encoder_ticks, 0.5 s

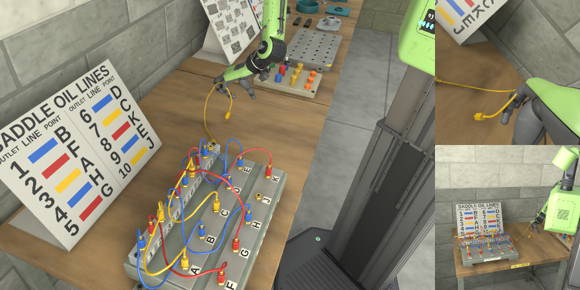R joints -66 86 120 -64 125, 230 -486 88, -11 -13 -99, 65 -76 2, 71, tips 0 -18 118, 21 44 114, 5 91 116, -11 83 116. Torso joints 868. Base. Camera 810 293 706, -42 -63 -65, -84 54 3
1294,3030,3417,1316,3472,71,0,-18,118,21,44,114,5,91,116,-11,83,116,868,0,0,2048

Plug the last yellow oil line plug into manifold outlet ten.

1294,3031,3417,1317,3473,78,0,-18,118,19,32,100,4,119,115,-12,92,120,868,0,0,2048
